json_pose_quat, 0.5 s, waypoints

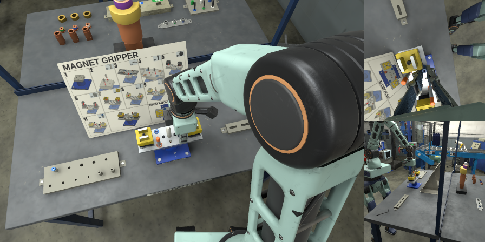R 389 149 123, 0 0 -100, -97 -24 0, 13. Base. Camera 87 145 824, 46 1 -89, 1 -100 0
{"arm": {"position": [0.389, 0.149, 0.123], "rotation": [0.001, -0.788, 0.615, 0.002], "gripper": 0.013}, "base": [0.000, 0.000, 0.000]}

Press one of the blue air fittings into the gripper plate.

{"arm": {"gripper": 0.026}}
